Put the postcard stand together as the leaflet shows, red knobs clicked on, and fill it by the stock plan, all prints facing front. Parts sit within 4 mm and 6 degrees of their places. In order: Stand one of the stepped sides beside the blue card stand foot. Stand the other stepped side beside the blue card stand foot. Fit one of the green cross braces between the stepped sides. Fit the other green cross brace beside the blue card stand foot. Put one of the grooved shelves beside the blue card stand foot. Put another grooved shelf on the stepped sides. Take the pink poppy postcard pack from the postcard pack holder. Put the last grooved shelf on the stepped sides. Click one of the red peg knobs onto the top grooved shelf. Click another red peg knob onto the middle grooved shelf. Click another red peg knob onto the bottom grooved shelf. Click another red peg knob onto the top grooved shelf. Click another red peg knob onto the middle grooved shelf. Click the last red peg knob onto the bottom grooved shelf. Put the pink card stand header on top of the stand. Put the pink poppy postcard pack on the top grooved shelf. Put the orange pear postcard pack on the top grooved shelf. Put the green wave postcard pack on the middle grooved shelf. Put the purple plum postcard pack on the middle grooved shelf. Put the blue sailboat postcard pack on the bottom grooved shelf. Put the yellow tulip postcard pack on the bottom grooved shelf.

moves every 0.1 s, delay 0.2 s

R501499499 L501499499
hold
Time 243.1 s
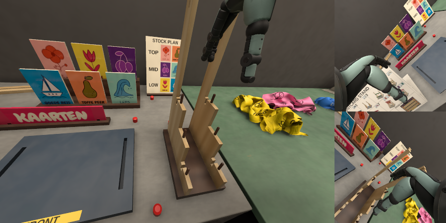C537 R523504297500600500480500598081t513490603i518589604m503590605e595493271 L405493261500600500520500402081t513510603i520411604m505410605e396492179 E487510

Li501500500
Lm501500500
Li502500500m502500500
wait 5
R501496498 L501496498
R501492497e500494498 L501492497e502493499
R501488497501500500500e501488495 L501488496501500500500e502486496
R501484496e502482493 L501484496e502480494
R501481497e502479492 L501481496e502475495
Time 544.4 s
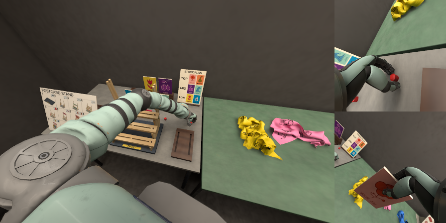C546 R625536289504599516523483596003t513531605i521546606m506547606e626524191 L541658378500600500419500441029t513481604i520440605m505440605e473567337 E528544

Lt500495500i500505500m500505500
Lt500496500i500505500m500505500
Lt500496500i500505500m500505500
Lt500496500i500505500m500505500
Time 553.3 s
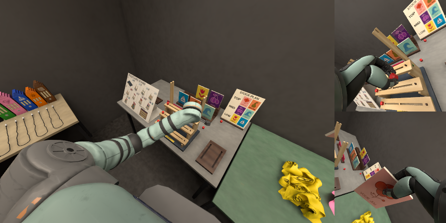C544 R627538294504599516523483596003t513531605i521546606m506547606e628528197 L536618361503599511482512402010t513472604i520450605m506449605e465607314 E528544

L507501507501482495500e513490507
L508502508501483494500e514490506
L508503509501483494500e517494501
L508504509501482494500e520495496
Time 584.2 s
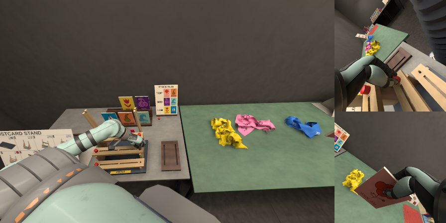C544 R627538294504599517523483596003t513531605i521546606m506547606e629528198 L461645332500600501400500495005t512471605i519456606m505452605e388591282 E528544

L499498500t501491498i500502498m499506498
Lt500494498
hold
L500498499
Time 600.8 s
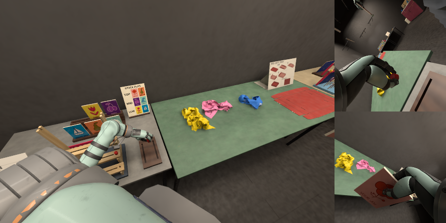C544 R628538294504599516523483596003t513531605i521546606m506547606e630528202 L474635337531593517405532501011t513474604i520450606m505450605e410614265 E528544

B506495575
B505495573
B505496568
B505496562
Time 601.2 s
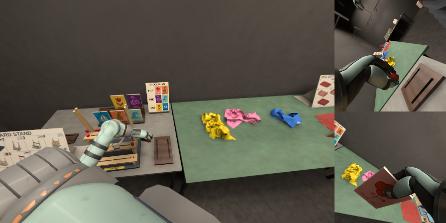C544 R628538294504599516523483596003t513531605i521546606m506547606e630528201 L474635338531593517405532501011t513474604i520450606m505450605e410614265 E528544

Lt500492498 B504496555
B503497546
B503498535
B502498524
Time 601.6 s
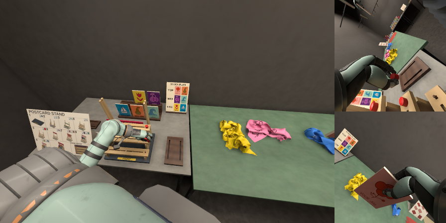C544 R627538294504599516523483596003t513531605i521546606m506547606e630528199 L474635337531593517405532501011t513474604i520450606m505450605e410614266 E528544

B501499513
hold
hold
hold
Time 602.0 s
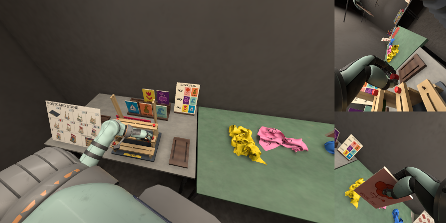C544 R627538294504599516523483596003t513531605i521546606m506547606e629528197 L474635338531593517405531501011t512474604i520450606m505450605e410614268 E528544

hold
hold
hold
L500493498504499503500
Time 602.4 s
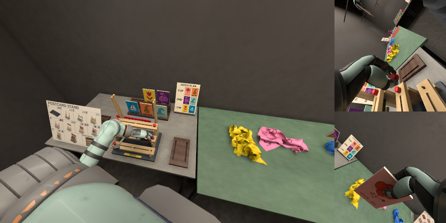C544 R628538294504599516523483596003t513531605i521546606m506547606e629528198 L474635338531593517405532501011t512474604i520450606m505450605e411614268 E528544

L500492495508499505500t503492498
L501507491511499507500
L502525489513498508500
L502536490513498508500e529512464
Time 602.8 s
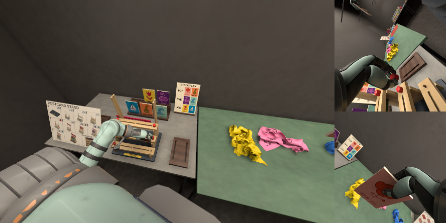C544 R628538294504599516523483596003t513531605i521546606m506547606e629528197 L474634336526593525404526503011t512474604i520450606m505450605e412615263 E528544

L502539493512498508500t501490497
L503533497509499507500i499506498m500503499e517504481
L502523501506499505500t501489497i499507498e503499493
L500511502
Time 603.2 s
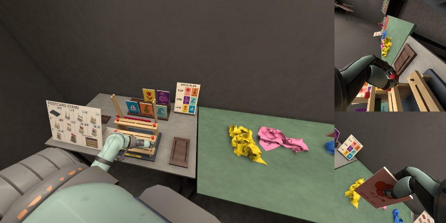C544 R627537294504599516523483596003t513531605i521546606m506547606e629528198 L474650334514589543401514504011t513474604i520450606m505450605e422618250 E528544

Lt502491498
Lt502493498i498506498
L499499499
Lt501492498m500503499
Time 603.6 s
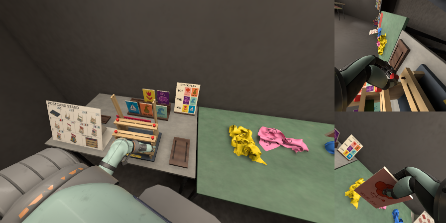C544 R628538294504599516523483596003t513531605i521546606m506547606e629528198 L475655334511588546401511504010t513473604i521451606m505450605e422618250 E528544

Li499505498
hold
hold
hold
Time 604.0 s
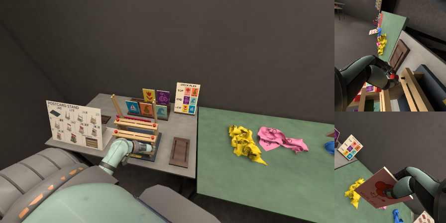C544 R628538294504599516523483596003t513531605i521546606m506547606e629528198 L475655334511588546401511504011t513474604i520451606m505450605e422618250 E528544

hold
L499499501
hold
L499499501
hold
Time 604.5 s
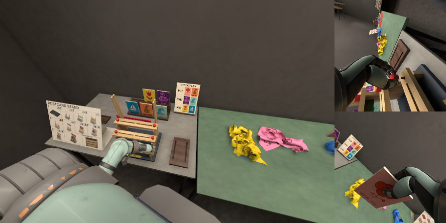C544 R628538294504599516523483596003t513531605i521546606m506547606e629528198 L475655334511588546401511504011t513474604i520450606m505450605e422618250 E528544

hold
L498505498500501499500
L498510497500501498500
L499508498
L499505500500500499500
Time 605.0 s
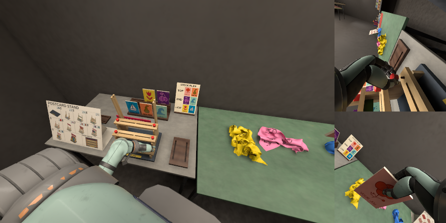C544 R628538294504599516523483596003t513531605i521546606m506547606e629528198 L474657334512588546401512504011t513474604i520450606m505450605e422618249 E528544

L499502501
L500500502
L500499503
L500500503
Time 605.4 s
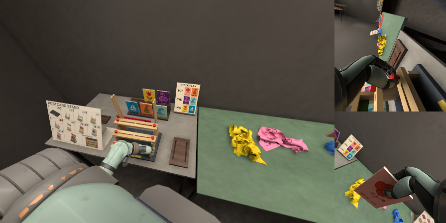C544 R628538294504599516523483596003t513531605i521546606m506547606e629528198 L474659334514588546401513505011t513474604i520450606m505450605e422618250 E528544

L499500500
L499500498
L499499500
L499499502499500500500
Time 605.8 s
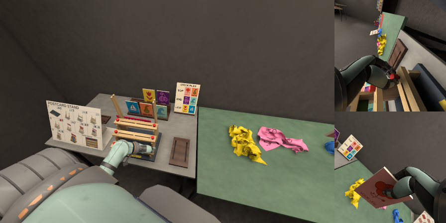C544 R627538294504599516523483596003t513531605i521546606m506547606e629528198 L475660335514588546401513505011t513473604i520450606m505450605e422618250 E528544

L500499503493500501500
L500499503486500503500
L500499503483500503500
L500500503485500503500e494500526
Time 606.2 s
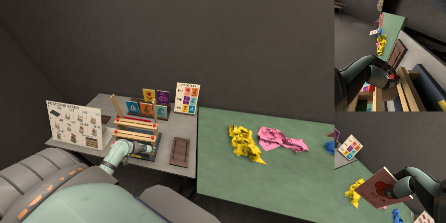C544 R627538294504599516523483596003t513531605i521546606m506547606e629528198 L475660335512591539401512504011t513473604i520450606m505450605e420618256 E528544

L499500502491500502500
hold
hold
hold
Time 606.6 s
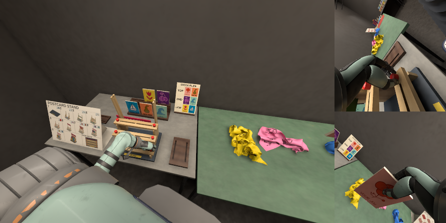C544 R627537294504599516523483596003t513531605i521546606m506547606e629528197 L475660335509597522400509502011t513473604i520450606m505450605e419618263 E528544

hold
L499500500t500496499i500503499m500501499
L499501501t500501500i500501500m500501500
Li500499500m500499500
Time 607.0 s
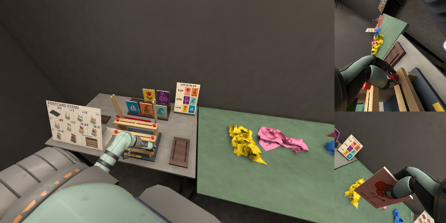C544 R627537294504599516523483596003t513531605i521546606m506547606e629528198 L475660336509597523400509502011t513473604i520450606m505450605e419618263 E528544

Lt500502500i499498500m500498500
Lt500502500i499497500m500497500
L500498500499500500500t500503500i500497500m500497500
L500492500496501501500t500504500i500493499m500494500
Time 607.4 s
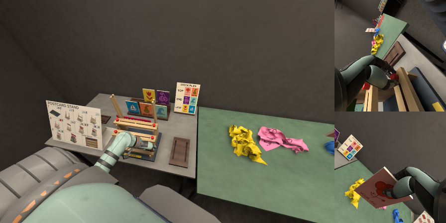C544 R627537294504599516523483596003t513531605i521546606m506547606e629528198 L475661336509597523400509502015t513475605i520448606m505448606e419618263 E528544

L500487501494501503500t500503500i500495500
L500489501490500504500i500497500m500497500
L500494501488500505500
L500496501489501504500e498496522
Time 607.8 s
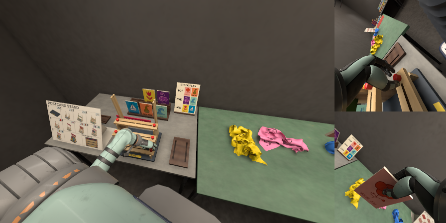C544 R627537294504599516523483596003t513531605i521546606m506547606e629528198 L475657336506599516400505502024t513479605i520442606m505443606e416617270 E528544

L500496501491501503500
hold
hold
hold
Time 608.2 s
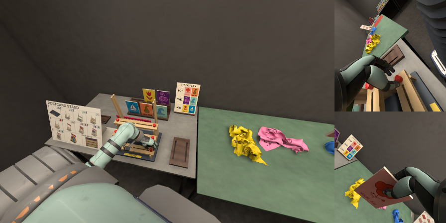C544 R628538294504599516523483596003t513531605i521546606m506547606e629528197 L475656336500600501400500502024t513479605i520442606m505442606e415615277 E528544

hold
hold
hold
L499499499
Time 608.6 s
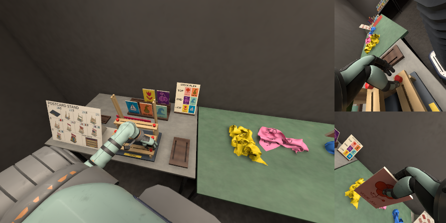C544 R628538294504599516523483596003t513531605i521546606m506547606e629528198 L475656336500600501400500502024t513479605i520442606m505442606e415615277 E528544

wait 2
Lt500496500i500505500m500503500
L500499499t500494500i500507500m500506500
L500500499t500494500i500507500
Lt500495500i500507500m500506500
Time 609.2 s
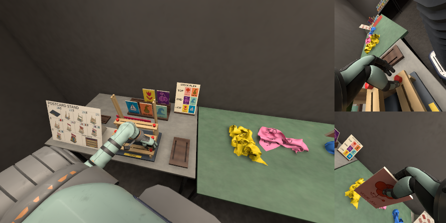C544 R628538294504599516523483596003t513531605i521546606m506547606e629528198 L475656336500600501400500502019t513477605i520446606m505445606e415615277 E528544

L499501500t500495500i500507500m500506500
L499503500t500495500i500507500m500506500
L499505499t500495500i500507499m500506500
L499506499t500495500m500506500
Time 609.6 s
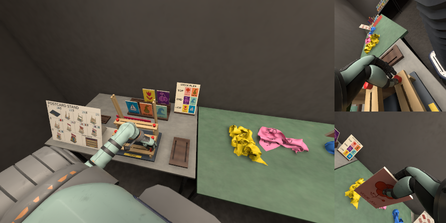C544 R628538294504599516523483596003t513531605i521546606m506547606e629528198 L475658336500600501400500502005t513471605i520454606m505452606e416616277 E528544

L498508499t500497499m500502499
L498511499t501492497i499504498m500503498
L497511499
L497509500
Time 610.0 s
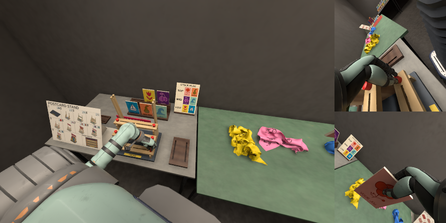C544 R627538294503599517523483596003t513531605i521546606m506547606e628528198 L475659336500600501400500502002t513471605i520458605m505454605e416616277 E528544

L497503500
L497498500
L498498500
hold
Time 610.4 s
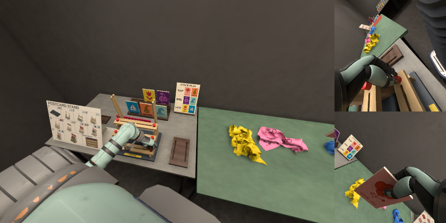C544 R627538294504599516523483596003t513531605i521546606m506547606e629528198 L475658336500600501400500502000t513468604i521457605m505454605e415616277 E528544

L499499499
Lt500497499
hold
L499498499
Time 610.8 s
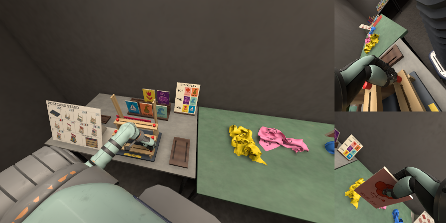C544 R627538294504599516523483596003t513531605i521546606m506547606e629528198 L475658336500600501400500502000t513466603i520458605m505456604e415616277 E528544

L499491499t500501500i500499500m500497500
L499483500t500508501i501492501m500491501e496497503
L499480500t500512501i501486501m500488501e496497504
L499483499t500511501i500487500m500490501
L499490499i499491500
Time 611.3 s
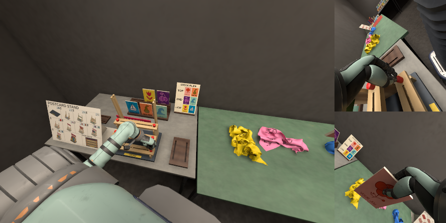C544 R628538294504599516523483596003t513531605i521546606m506547606e629528197 L475653336500600501400500502003t513469604i521455605m505451604e414614278 E528544

hold
hold
hold
L499488501500495501500t500499500i500501500m500501500
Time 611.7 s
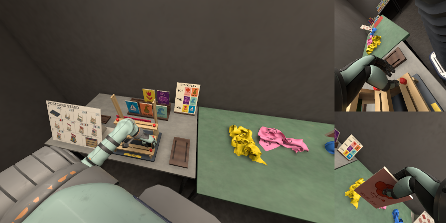C544 R628538294504599516523483596003t513531605i521546606m506547606e629528198 L475650336500600501400500502021t513478604i520443605m505444605e413614279 E528544

L497477504501489502500
L494471511501486503500
L490469517501484504500e493492514
L487471525501483504500
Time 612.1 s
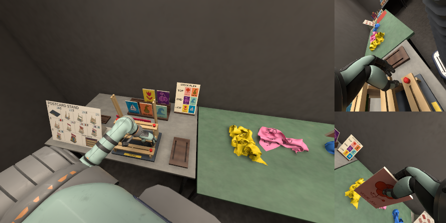C544 R628538294504599516523483596003t513531605i521546606m506547606e629528198 L474642338497600501401497488020t513477604i520444605m505445605e410612281 E528544

L484474531501483504500
L481479536502483504500
L479484539502483504500e501491521
L478489541501483504500e505493522
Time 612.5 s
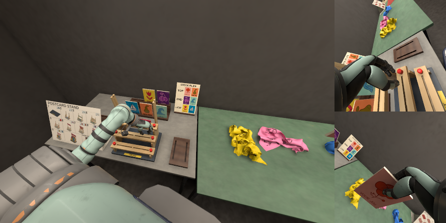C544 R627538294504599516523483596003t513531605i521546606m506547606e629528198 L467631352490599501408491463020t513477604i520444605m505445605e407607290 E528544

L477494543502483504500e506493522
L477499545502483504500e509495521
L477504545502483505500e512496521
L477509543502483505500e514497519
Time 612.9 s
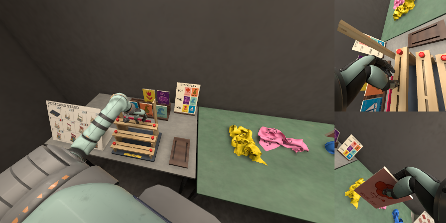C544 R628538294504599516523483596003t513531605i521546606m506547606e629528197 L457628371484599499422487439020t513477604i520444605m505445605e410604300 E528544

L476514542502483505500e516498518
L477519540502483505500
L479524538503483505500
L480528534503483505500
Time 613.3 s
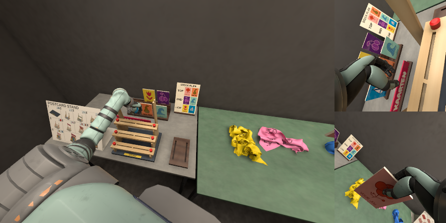C544 R627538294504599516523483596003t513531605i521546606m506547606e629528197 L447635390478597495441483421020t513477604i520444605m505445605e417602308 E528544

L481531529502484505500
L484533521502484505500
L488533514503485504500
L491527507502488504500
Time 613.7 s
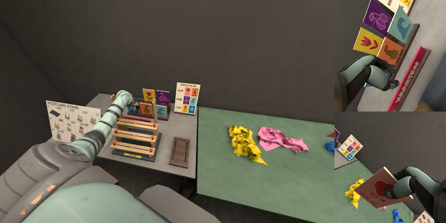C544 R627538294504599516523483596003t513531605i521546606m506547606e629528197 L438648404473596491465481408020t513477604i520444605m505445605e425600316 E528544

L495520502501491503500
L498511500
L499503498501499501500
hold
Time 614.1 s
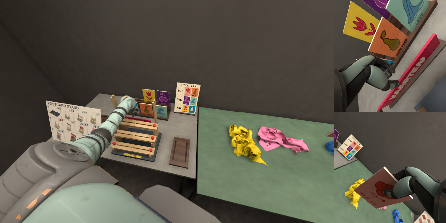C544 R627538294504599516523483596003t513531605i521546606m506547606e629528197 L435657406471595489479482404020t513477604i520444605m505445605e430600318 E528544

hold
hold
L497508498
L493517497
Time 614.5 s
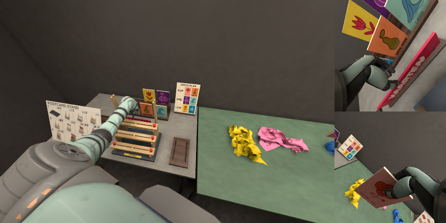C544 R627538294504599516523483596003t513531605i521546606m506547606e629528197 L435657406470595489479482404020t513477604i520444605m505445605e430601317 E528544

L492520498
L493519498501500500500
L494518498
L495515499
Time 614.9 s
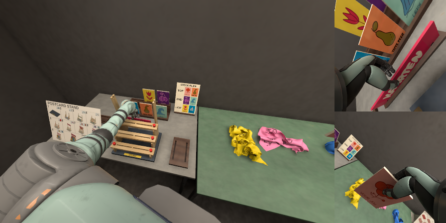C544 R627538294504599516523483596003t513531605i521546606m506547606e629528197 L432666405470595489479483404020t513477604i520444605m505445605e431601318 E528544

L497508500
hold
hold
hold
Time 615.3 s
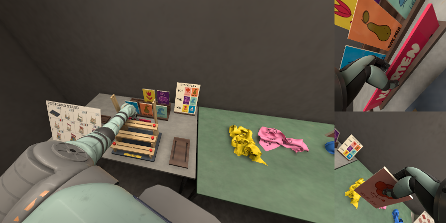C544 R627538294504599516523483596003t513531605i521546606m506547606e629528197 L431671405470595490479483404020t513477604i520444605m505445605e432600319 E528544

Lt500498500i500503500m500502500
Lt500495500i500505500m500505500
Li500505500
Lt500496500i500505500m500505500
Lt500496500i500505500m500505500
